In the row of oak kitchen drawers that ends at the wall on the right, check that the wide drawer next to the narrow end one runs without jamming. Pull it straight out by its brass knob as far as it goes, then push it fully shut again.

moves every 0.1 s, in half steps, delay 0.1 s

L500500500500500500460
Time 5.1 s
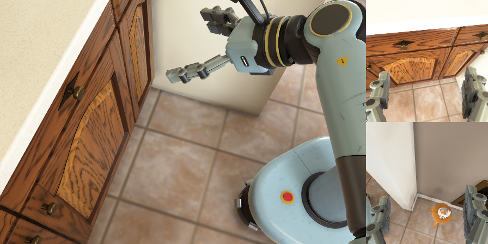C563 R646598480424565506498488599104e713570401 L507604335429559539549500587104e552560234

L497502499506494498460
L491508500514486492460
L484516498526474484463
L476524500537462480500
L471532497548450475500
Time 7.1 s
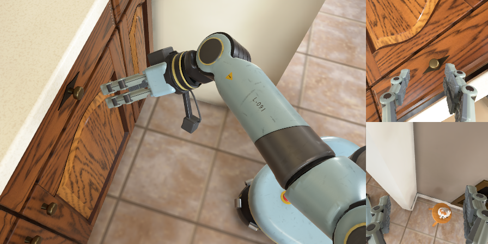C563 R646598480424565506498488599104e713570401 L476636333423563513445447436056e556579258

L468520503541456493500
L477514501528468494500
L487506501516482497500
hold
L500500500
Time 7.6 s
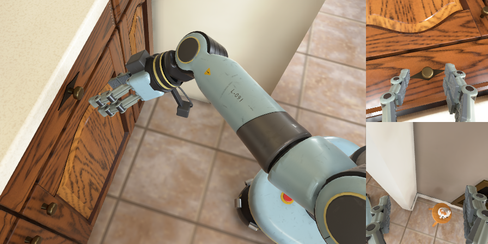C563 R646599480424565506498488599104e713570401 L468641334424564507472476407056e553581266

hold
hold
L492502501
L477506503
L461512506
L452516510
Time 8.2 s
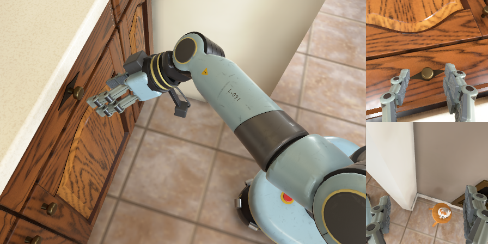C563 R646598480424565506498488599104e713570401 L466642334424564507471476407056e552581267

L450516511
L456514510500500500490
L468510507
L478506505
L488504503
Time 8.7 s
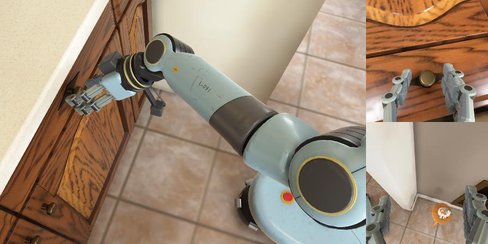C563 R646599480424565506498488599104e713570401 L455646336424564507472476407051e547581276

L494500502
hold
L500498500500500500460
L499500498500500500460
L499500498500500500460
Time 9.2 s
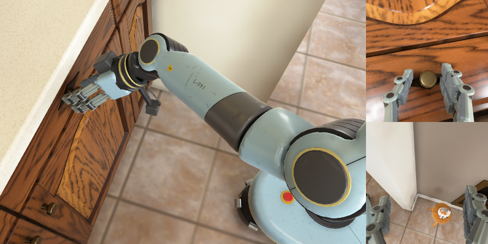C563 R646599480424565506498488599104e713570401 L453646337424564507472476407045e546580278

L502500499500500500464
hold
hold
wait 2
L513500499
L525498493
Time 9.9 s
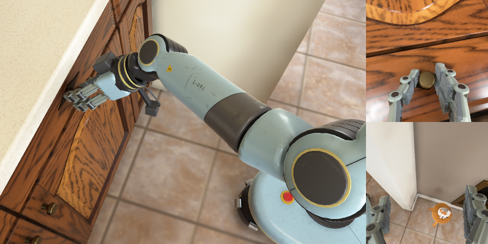C563 R646598480424565506498488599104e713570401 L452646336424564506472476407026e546580277

L546498486
L562498482
L577498477
L587498473
R502498499 L592496471
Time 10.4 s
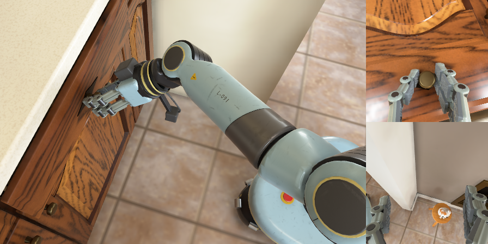C563 R646599480424565506498488599104e713570401 L465647333423564506472476407026e553582269

L591496469
L591496469
L591496469
L591494467
L591494467
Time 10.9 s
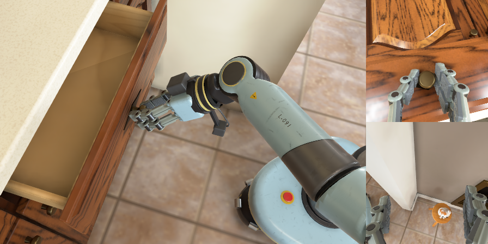C563 R646598480424565506498488599104e713570401 L488647326424564507471476407026e568582256

L590494466
L592494465
L592492465
L591492463
L591492463501496502500
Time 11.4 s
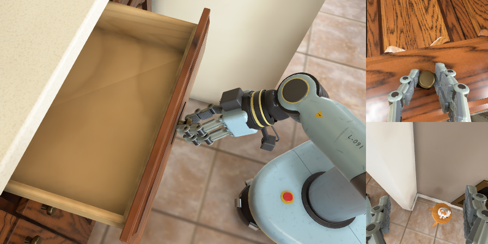C563 R646599480424565506498488599104e713570401 L512647319424565508470476408026e588580248

L590492461
L582492462
L572492465
L556492469
L545492474496496502500
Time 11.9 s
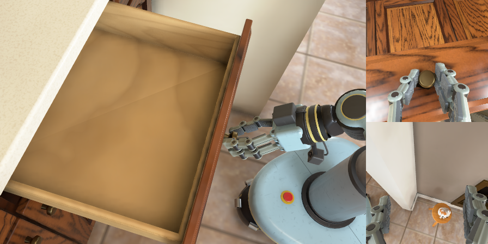C563 R646599480424565506498488599104e713570401 L534647313424565509470477407027e611574245

L532492478
L522492480
L510492483
hold
hold
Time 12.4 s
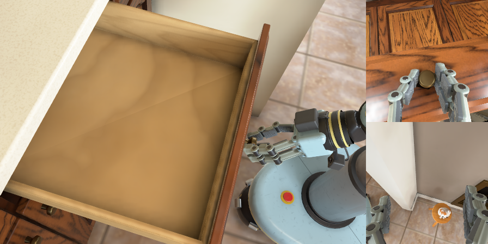C563 R646599480424565506498488599104e713570401 L542647311425565508470477407027e620571246

L487492490
L470492496
L443492505
L424492511
L409494517500498504500
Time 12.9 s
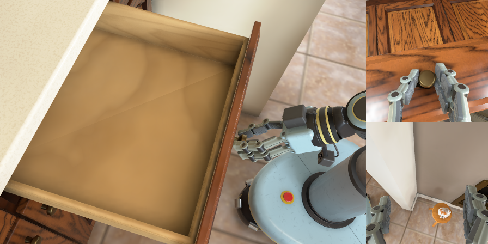C563 R646599480424565506498488599104e713570401 L535647313425566508470477407027e614573245

L399494519
L394494522
L393496524
L393496524
L393496524499500503500
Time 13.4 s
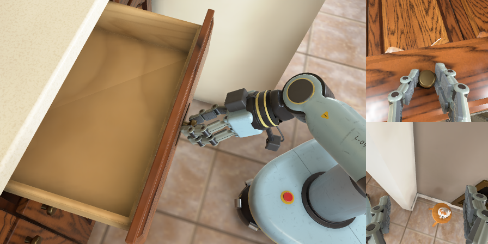C563 R646599480424565506498488599104e713570401 L512647319425565508471477407027e587580248

L394498526
L394498526
L394498526
L393500529
L393500529
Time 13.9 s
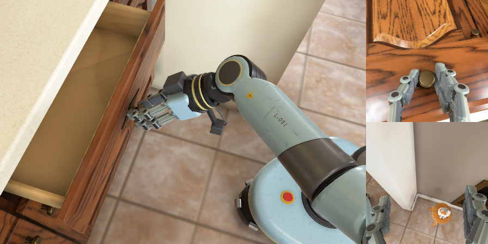C563 R646598480424565506498488599104e713570401 L485647327424565508471477407026e564582257

L397500529
L406500525498500501500
L418500522
L436502519
L454502514
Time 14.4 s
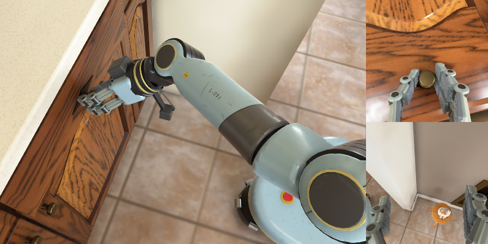C563 R646598480424565506498488599104e713570401 L458646335424565507471477407026e549581272

L469502509498500501500
L478502505
L486502504
hold
hold
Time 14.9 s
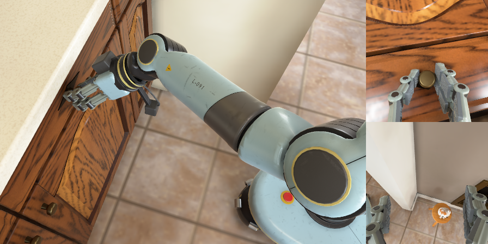C563 R646598480424565506498488599104e713570401 L452646337424564506472476407026e546580278

hold
L494500502500502500529
hold
hold
hold
L495498498
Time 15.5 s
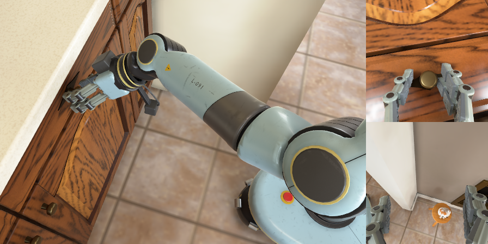C563 R646598480424565506498488599104e713570401 L452647337424564507471476407046e546580278

hold
L505496496
L519492494
L540488487
L562484482
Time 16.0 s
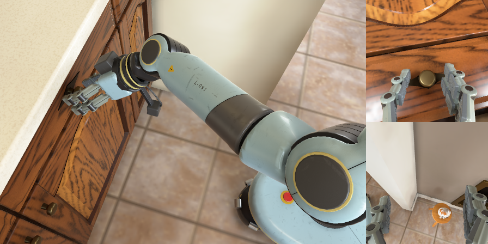C563 R646598480424565506498488599104e713570401 L454646336424564507471476407055e546580276

L579482477
L593482473
L590486472500498500500
L573490477
L546494486
